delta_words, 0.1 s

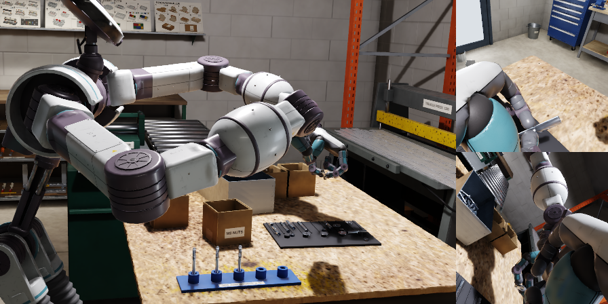R 227 350 1587, 41 81 42, -19 -38 91, 6, tips 24 40 133, 27 77 136, 9 54 93. L 303 445 1720, -21 80 -56, -95 -4 31, 0, tips 25 -45 132, 28 -70 135, 9 -56 78. Base. Camera 615, 1 21 98, 100 -4 0

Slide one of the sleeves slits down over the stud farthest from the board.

R right 19 up 12 away 24 tipaway 3 cw 1 tipright 2 open 1t500500500i500500500m500500499 L left 20 up 16 near 30 tipnear 13 cw 8 tipleft 5 open 1t500497499i500503499m500500500 B500500500
